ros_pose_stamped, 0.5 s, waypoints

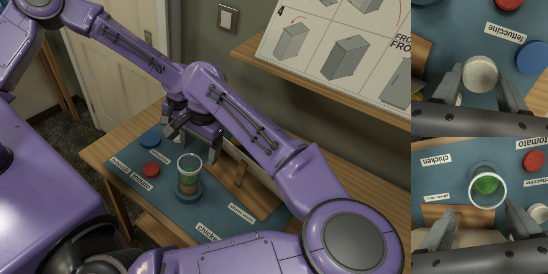R 390 -125 205, 0 0 -100, -7 100 0, 75. L 474 24 105, 1 0 -100, -16 99 0, 53. Base. Camera 75 -360 682, 56 39 -73, 63 -77 7
right_pose: {position: {x: 0.3903, y: -0.1250, z: 0.2049}, orientation: {x: -0.033, y: 0.999, z: -0.001, w: 0.001}}
right_gripper: {position: 0.0755}
left_pose: {position: {x: 0.4737, y: 0.0236, z: 0.1050}, orientation: {x: -0.081, y: 0.997, z: -0.001, w: 0.004}}
left_gripper: {position: 0.0531}
base: {forward: 0.0000, left: 0.0000, turn_left: 0.000}

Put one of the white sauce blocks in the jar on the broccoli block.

right_pose: {position: {x: 0.4827, y: -0.2177, z: 0.2611}, orientation: {x: -0.056, y: 0.998, z: -0.003, w: -0.001}}
left_pose: {position: {x: 0.3989, y: -0.0623, z: 0.2004}, orientation: {x: -0.087, y: 0.996, z: -0.001, w: 0.000}}
left_gripper: {position: 0.0519}
base: {forward: -0.0001, left: 0.0000, turn_left: 0.000}
